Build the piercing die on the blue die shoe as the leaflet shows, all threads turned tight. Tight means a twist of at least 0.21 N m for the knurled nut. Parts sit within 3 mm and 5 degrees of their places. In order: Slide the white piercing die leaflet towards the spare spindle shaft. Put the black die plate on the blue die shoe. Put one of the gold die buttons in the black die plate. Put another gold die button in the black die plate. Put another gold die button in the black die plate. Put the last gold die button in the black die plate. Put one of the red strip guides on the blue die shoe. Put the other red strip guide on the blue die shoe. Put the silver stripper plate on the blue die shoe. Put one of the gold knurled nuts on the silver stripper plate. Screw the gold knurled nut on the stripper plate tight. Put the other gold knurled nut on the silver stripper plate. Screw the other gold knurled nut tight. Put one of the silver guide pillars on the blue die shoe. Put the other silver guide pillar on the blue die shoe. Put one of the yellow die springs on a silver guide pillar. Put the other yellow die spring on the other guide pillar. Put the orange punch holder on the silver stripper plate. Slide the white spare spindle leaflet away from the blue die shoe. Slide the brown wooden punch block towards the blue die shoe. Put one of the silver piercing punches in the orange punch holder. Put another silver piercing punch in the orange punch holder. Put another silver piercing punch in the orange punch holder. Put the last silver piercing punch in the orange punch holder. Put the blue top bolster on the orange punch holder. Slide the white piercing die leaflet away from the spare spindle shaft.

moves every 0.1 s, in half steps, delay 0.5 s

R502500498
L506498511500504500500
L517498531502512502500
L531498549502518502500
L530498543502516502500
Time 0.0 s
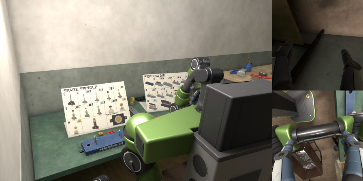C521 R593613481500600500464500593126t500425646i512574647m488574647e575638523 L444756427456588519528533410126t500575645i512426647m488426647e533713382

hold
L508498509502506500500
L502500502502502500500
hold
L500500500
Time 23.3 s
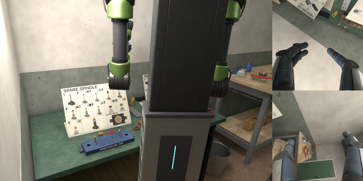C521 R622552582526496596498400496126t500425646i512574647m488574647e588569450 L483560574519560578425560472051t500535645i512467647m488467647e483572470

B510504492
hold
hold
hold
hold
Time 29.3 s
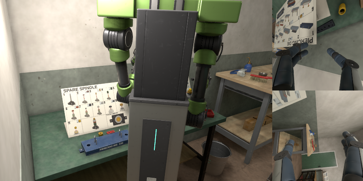C521 R632603594539496592498400496126t500425646i512574647m488574647e580620468 L516604617532581549406519529051t500535645i512466647m488467647e490618527

L606478537480556533500
L609478530480556531500
L609484522480556531500
L608494516482556528500
L602508509481552527500
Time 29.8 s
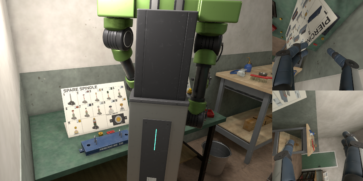C521 R632603594539496592498400496126t500425646i512574647m488574647e579620467 L537600628524593527422502563051t500535645i512466647m488466647e504607545

L577528504486540519500
L545540501492524512500
L518536498
L504520499500504500500
hold
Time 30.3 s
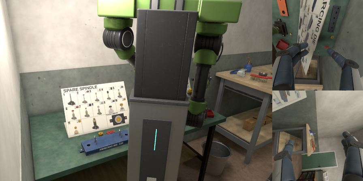C521 R633603593539496592498400496126t500425646i512574647m488574647e579620467 L560597633507600505453499588051t500535645i512466647m488466647e520592556

hold
hold
hold
hold
hold
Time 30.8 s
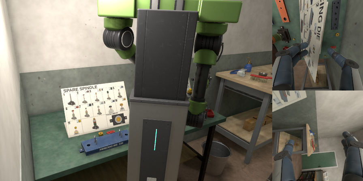C521 R633603593539496592498400496126t500425646i512574647m488574647e579620467 L568603633500600500467500594051t500535645i512466647m488466647e525587557

L496498499
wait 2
L497518497500502500500
L499536494
L499550494
L499550494
L499542496
L497532497
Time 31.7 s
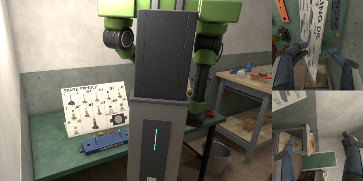C521 R633603593539496592498400496126t500425646i512574647m488574647e579620467 L568604633500600500467500594051t500535645i512466647m488466647e525588557

L498518498
hold
hold
hold
Lt500495500i500505500m500505500
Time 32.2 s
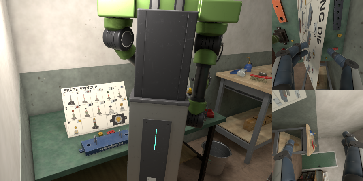C521 R633603593539496592498400496126t500425646i512574647m488574647e579620467 L568613633500600500468501595051t500535645i512466647m488466647e523591555

hold
Lt500495500i500505500m500505500
Lt500495500i500506500m500506500
Lt500495500i500506500m500506500
Lt500495500i500506500m500506500
Lt500495500i500506500m500506500
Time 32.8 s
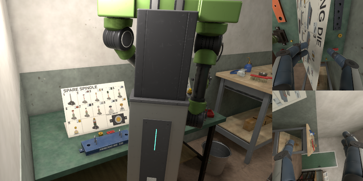C521 R633603593539496592498400496126t500425646i512574647m488574647e579620467 L568615633500600500468500595049t500534645i512467647m488467647e523592554

Lt500495500i500506500m500506500
Lt500495500i500506500m500506500
Lt500495500i500506500m500506500
Lt500495500i500506500m500506500
Lt500495500i500506500m500506500
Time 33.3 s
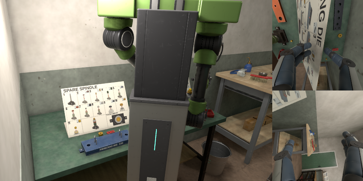C521 R633603593539496592498400496126t500425646i512574647m488574647e579620467 L568615633500600500468500595032t500525646i512476647m488476647e523592554

Lt500495500i500506500m500506500
Lt500495500i500506500m500506500
Lt500495500i500501499m500501499
Lt500495500
Lt500497499i500504499m500504499
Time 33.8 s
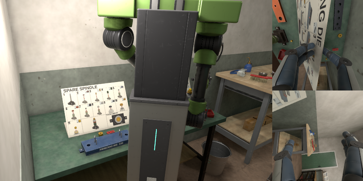C521 R633603593539496592498400496126t500425646i512574647m488574647e579620467 L568615633500600500468500595015t500518646i512485647m488485647e523592554

Lt500492496i500509497m500509497
Lt500487493i500514495m500514495
Lt500486492
Lt500485493i500512495m500512495
hold
hold
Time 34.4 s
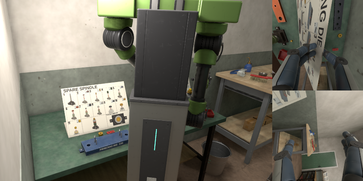C521 R633603594539496592498400496126t500425646i512574647m488574647e579620467 L568615633500600500468500595004t500511646i512490647m488490647e523592554

L510496500502498502500
L520496500502494502500
L533496501502492502500
L535498501502490500500
L537498500500490500500
L535498503502490500500
L535496501502490500500
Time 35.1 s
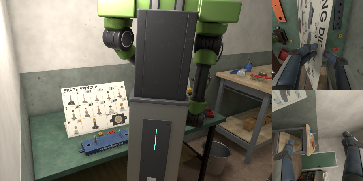C521 R632603593539496592498400496126t500425646i512574647m488574647e579620467 L569615633500600499467501594001t500510645i512492646m488492646e523592554

L537496500502490500500
L537496500502490500500
L537496502502490500500
L535498503502490500500
L535496501500490500500
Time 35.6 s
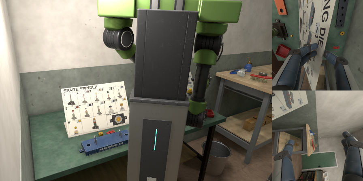C521 R633603593539496592498400496126t500425646i512574647m488574647e579620467 L576615633500600499461501592001t500510645i512493646m488492646e528586556

L535496501500490500500
L531496502502490500500
L523498501
L510500500t500489495i500508497m500510496
L502502498t500496498i500503499m500503499
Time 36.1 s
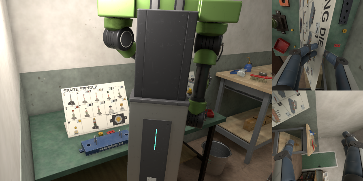C521 R633603593539496592498400496126t500425646i512574647m488574647e579620467 L584614634500600500455501589001t500510645i512493646m488492646e533580558

Lt500501500i500499500m500499500
Lt500502500i500498500m500498500
Lt500502500i500496500m500496500
Lt500503500i500495500m500495500
Lt500512499i500487500m500487500
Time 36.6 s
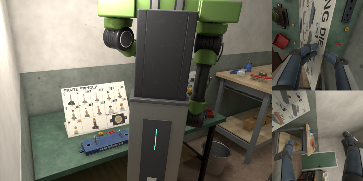C521 R633603593539496592498400496126t500425646i512574647m488574647e579620467 L590614634500600500451500587001t500511645i512493646m488492646e538573559

Lt500520499i500480500m500481500
Lt500517500i500481500m500482500
hold
Li500494500
hold
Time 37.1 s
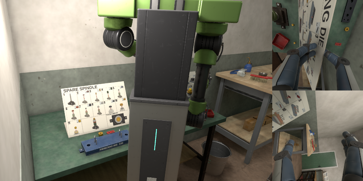C521 R633603593539496592498400496126t500425646i512574647m488574647e579620467 L590615634500600500450500587010t500515646i512488646m488487646e538573559

hold
hold
L497476497
L496450499t500504500i500495500m500495500
L487420507500500500500t500509500i500491500m500491500
L473408518
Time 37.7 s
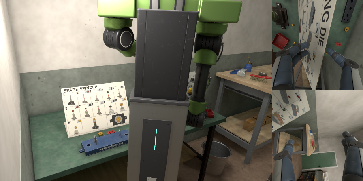C521 R633603593539496592498400496126t500425646i512574647m488574647e579620467 L590615634500600500450500587049t500534645i512467646m488467646e538573559

L442428537
L415464553498500500500
L394502561
L388526559m500499500
L389550544500502500500
L395568526
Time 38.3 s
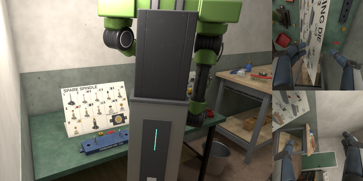C521 R633603593539496592498400496126t500425646i512574647m488574647e579620467 L588605636500600500450500587063t500541645i512460646m488460647e538570560

L409588505
L420600490
L425608485
L424610488
L419606495
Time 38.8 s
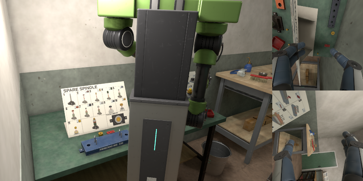C521 R632603594539496592498400496126t500425646i512574647m488574647e579620467 L569604647500600499450501587067t500543645i512459646m488458646e528574566

L415602502502502500500
L411600507
L412602508
L419604505
L429604503
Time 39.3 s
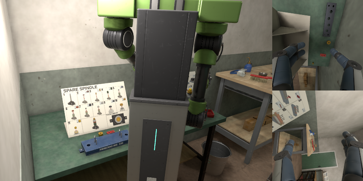C521 R633603593539496592498400496126t500425646i512574647m488574647e579620467 L552624648500600499451501587067t500543645i512459646m488458646e516590561

L449594501
L469576498
L485548497
hold
hold
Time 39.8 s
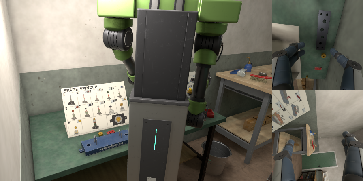C521 R632603593539496592498400496126t500425646i512574647m488574647e579620467 L535646649500600500452500588067t500543645i512459646m488458646e506599556

hold
hold
hold
hold
L502498500
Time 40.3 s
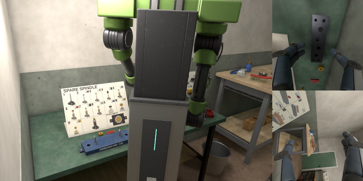C521 R632603593539496592498400496126t500425646i512574647m488574647e579620467 L528661650500600500452500588067t500543645i512459646m488458646e502602555

hold
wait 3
L500516498
L500536500
L500552498
L500556498
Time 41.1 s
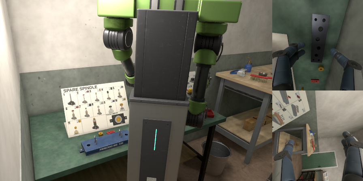C521 R632603593539496592498400496126t500425646i512574647m488574647e579620467 L528661650500600500452500588067t500543645i512459646m488458646e502602555

L498548498
L500538498500500500500
L500524498
L500516498
L498508498
hold
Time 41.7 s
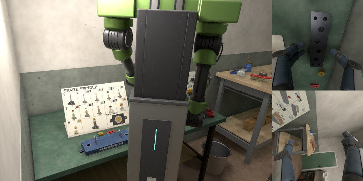C521 R632603593539496592498400496126t500425646i512574647m488574647e579620467 L528668650500600500452500588067t500543645i512459646m488458646e502601556

hold
Li500499500
hold
hold
L499500496i500499501
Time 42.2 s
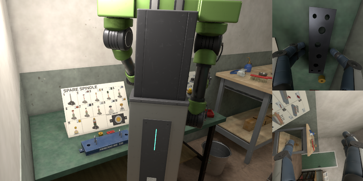C521 R632603593539496592498400496126t500425646i512574647m488574647e579620467 L528674650500600500452500588067t500543645i512459646m488458646e503600557

L499498496t500496500i500504500m500505500
Lt500495500i500505500
L498498498t500495500i500505500m500505500
Lt500495500i500505500m500505500
Lt500495500i500505500m500505500
Lt500495500i500505500m500505500
Lt500495500i500505500m500505500
Lt500501500i500505500m500505500
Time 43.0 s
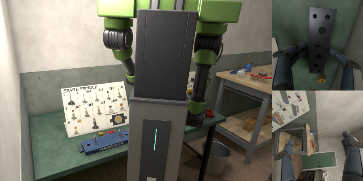C521 R632603594539496592498400496126t500425646i512574647m488574647e579620467 L528674650500600500452500588060t500539645i512462646m488461646e503600557

Lt500501500i500505500m500505500
Li500500501m500501500
Lt500487498i500507499m500507499
Lt500475493i500516496m500515496
Lt500467488i500523493m500523493
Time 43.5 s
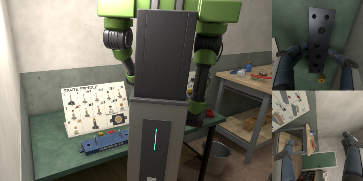C521 R632603593539496592498400496126t500425646i512574647m488574647e579620467 L528674650500600500452500588048t500534646i512468646m488468646e503600557

Lt500469488i500523493
Lt500469488i500525492m500524492
hold
hold
L499490496
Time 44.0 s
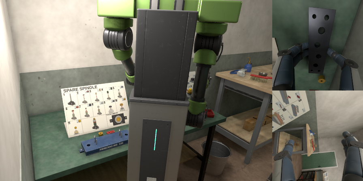C521 R632603594539496592498400496126t500425646i512574647m488574647e579620467 L528674650500600500452500588044t500532645i512470646m488471646e503600557

L499480496
L500464498
L498442498502498502500
L484418491504494501500
L468396476507490503500
L455390450508482500500
L449398423509478496500
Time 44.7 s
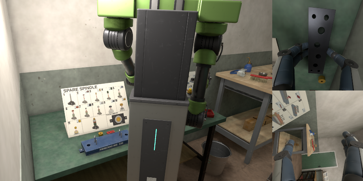C521 R632603594539496592498400496126t500425646i512574647m488574647e579620467 L528673649500600499452501588043t500531645i512471646m488471646e503600556

L454418397508472490500
L460434380507470484500
L472452369504470479500
L481464363501470477500
L493478360499470474500
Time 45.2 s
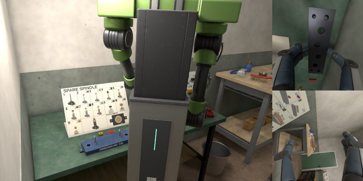C521 R632603594539496592498400496126t500425646i512574647m488574647e579620467 L523656645499600503446497584043t500531645i512471646m488471646e500605550

L499486359498470472500
L505494358496470470500
L507498358493470469500
L509500359491470469500
L511502361489468468500
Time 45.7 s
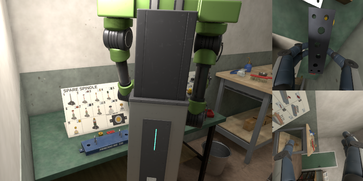C521 R632603594539496592498400496126t500425646i512574647m488574647e579620467 L516646621511599509430502571043t500531645i512471646m488471646e491617530

L514504362487468468500
L514506362485466468500
L511508367482466471500
L509508369480464474500
L504508376479464476500
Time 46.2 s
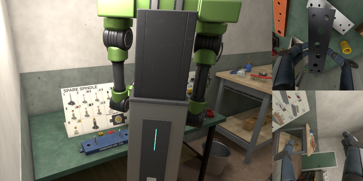C521 R632603594539496592498400496126t500425646i512574647m488574647e579620467 L517646592530595510418520554043t500531645i512471646m488471646e482623507

L503510379477462478500
L498510386475462481500
L495512389474462483500
L489512392473462487500
L484514395473462489500
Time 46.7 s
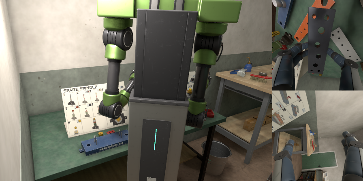C521 R632603593539496592498400496126t500425646i512574647m488574647e579620467 L520648565547588509414542529043t500531645i512471646m488471646e471621486

L481514400472462494500
L477516403472462496500
L475514409473464498500
L472514418474466501500
L475512430476470503500
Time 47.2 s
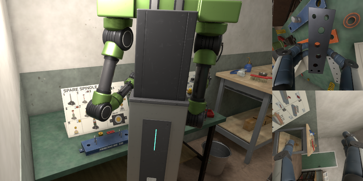C521 R632603593539496592498400496126t500425646i512574647m488574647e580620468 L519651542554584508416555497043t500531645i512471646m488471646e458615469

L478510443480476504500
L486504464
L492498481
hold
hold
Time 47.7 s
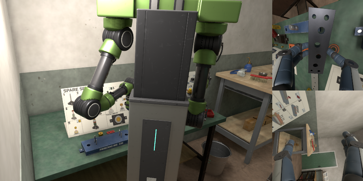C521 R632603593539496592498400496126t500425646i512574647m488574647e580620468 L514655523553584507422552465043t500531645i512471646m488471646e446606458

hold
hold
hold
L500496500
L502496500
hold
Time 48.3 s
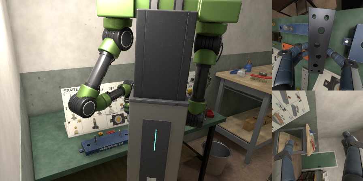C521 R632603593539496592498400496126t500425646i512574647m488574647e580620468 L512657517552585506425548455043t500531645i512471646m488471646e441603455

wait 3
R500492500 L500488498
R500482500e500482500 L500476498e503482495
R500466500e500466500 L500462498e503464495
R500450498e500450500 L500446498t500470489m500525492e503450495
R502438498e500448502 L500434498e502446498
R502436498e501446504 L500430498e502446498
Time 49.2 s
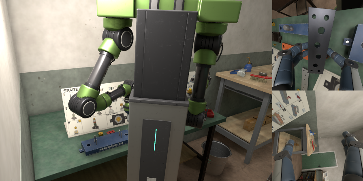C521 R632603593539496592498400496126t500425646i512574647m488574647e580620468 L512657517552585506425548455043t500531645i512471646m488471646e441603456

R502438500e501446504 L500434500e502446498
R500440500e500446502 L500436500e503444497
R500442500e500444500 L500436500e503444497
R500444498e500444500 L500438498e502442498
R500446498e500444498 L500440498e502444498
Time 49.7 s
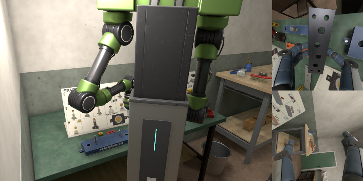C521 R632594593539496592498400496126t500425646i512574647m488574647e580614468 L512648517552585506425548455043t500531645i512471646m488471646e441596456

R502446498e500446498 L500442498e502444498
R502448498e500446498 L500442498e502444498
R502446500e500446500 L500442498e502444498
R500446500e500446500 L500440498e502444498
R500444500e500446500 L500440498e502444498
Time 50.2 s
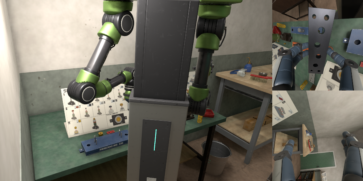C521 R632582593539496592498400496126t500425646i512574647m488574647e580602469 L512636517552585506425548455043t500531645i512471646m488471646e442585456

R500448498e500446498 L500442498e502444498
R500456498e499444494 L500450498e501444496
R500470498e497456495 L500464500e501456496
hold
hold
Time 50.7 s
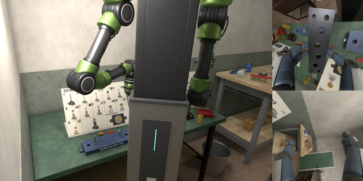C521 R632571593539496592498400496126t500425646i512574647m488574647e580591468 L512625517552585506425548455043t500531645i512471646m488471646e441574456

hold
hold
B500500501
B499499506
B497498515
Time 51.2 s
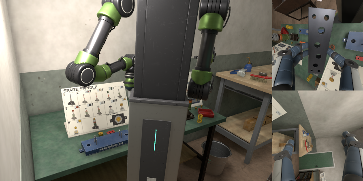C521 R632564593539496592498400496126t500425646i512574647m488574647e580581468 L512618517552585506425549456043t500531645i512471646m488471646e442564456

R502498498 B496497524
B494497533
B493496541
L499494496 B492494549
B491493556
B489493562
B488492567
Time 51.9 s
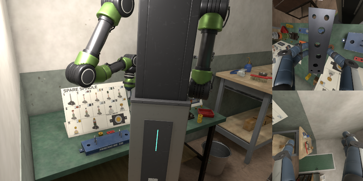C521 R628564597535496593498400496126t500425646i512574647m488574647e580581469 L511618516551585508427548452043t500531645i512471646m488471646e443564451

B487491572
B487491577
B487490580
B487490582
B486490582
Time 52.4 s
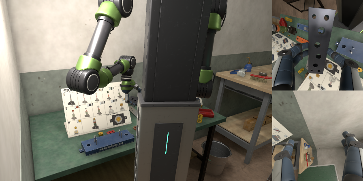C521 R606564608517496598499400496126t500425646i512574647m488574647e584581473 L506618506549585517437548439043t500531645i512471646m488471646e452564430

B486490582
B486490582
Lt500470490i500525491 B487490580
B487491577
B488491573
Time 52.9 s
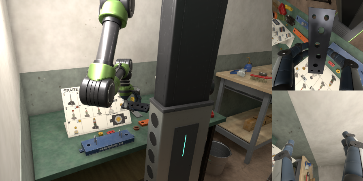C521 R569563616488496599500400496126t500425646i512574647m488574647e587581481 L503618490542585531457549424043t500531645i512471646m488471646e473564402

B488492568
B489493562
B490494556
B492494549
B493495541
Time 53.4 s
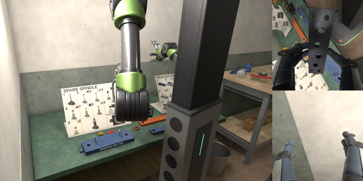C521 R531563614459496591501400496126t500425646i512574647m488574647e587581490 L505618474531585542482549415043t500532645i512471646m488471646e502564380

B494496533
B496497525
B498498516
hold
hold
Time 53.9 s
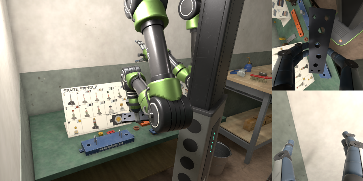C521 R503563604440496580502400496126t500425646i512574647m488574647e586581496 L510618462520585548501549413043t500532645i512471646m488472646e528564370

hold
hold
hold
L503506485494492499500
L502518471488486501500
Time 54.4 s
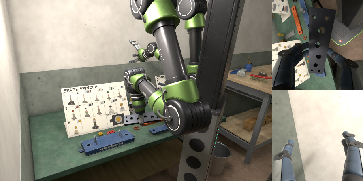C521 R494564600434496575503400496126t500425646i512574647m488574647e585581499 L512618458517585549508548413043t500532645i512471646m488472646e538564368

L502532453482478500500
L502538444478472501500
L506544433473466500500
L507544429471464500500
L509542427471462500500
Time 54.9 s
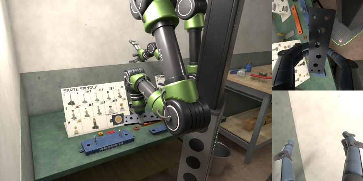C521 R494564600434496575503400497126t500425646i512574647m488574647e585581499 L512618458516586549509548413043t500532645i512471646m488472646e537564368

L511540428474460501500
L512536432474460501500
L515532434476458501500
L516526439476458501500
L517522445478456501500
